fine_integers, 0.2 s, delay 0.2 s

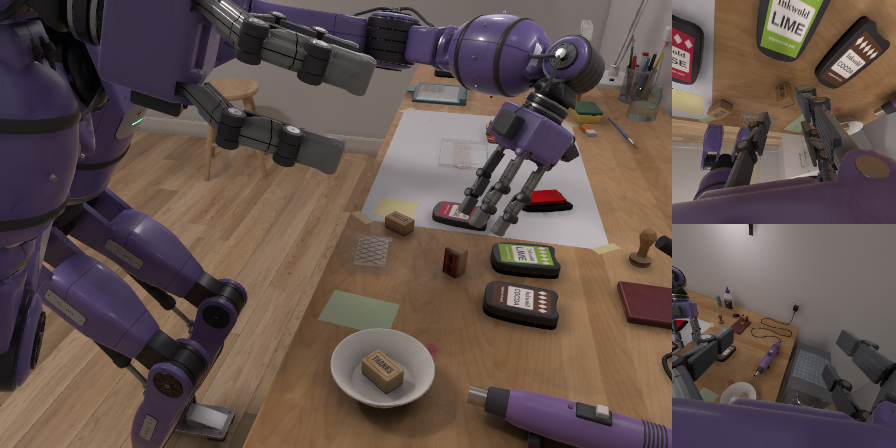R 558 -422 416, 92 21 -32, 22 -98 -1, 128. L 677 -24 107, -40 -32 -86, 62 -78 0, 44. Camera 640 -799 533, -21 83 -52, 97 25 0
55814,-42222,41557,-24336,-2596,-17459,12792,67745,-2418,10745,27132,9461,-7512,4389

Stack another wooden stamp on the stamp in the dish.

55819,-42243,41543,-24337,-2593,-17459,12796,68449,-899,8346,24650,11466,-8904,4390
